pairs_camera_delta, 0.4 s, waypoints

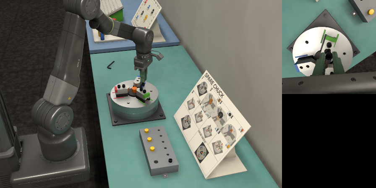R 13 -76 1529, 1 82 58, -42 52 -74, 15. Base. Camera 1051, 0 -81 -59

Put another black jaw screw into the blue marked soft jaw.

position x=-28 y=-56 z=+76 rotation rx=+0.4 ry=-0.1 rz=+0.1 grip=-15 | base forward=+0 left=+0 turn_left=+0.0
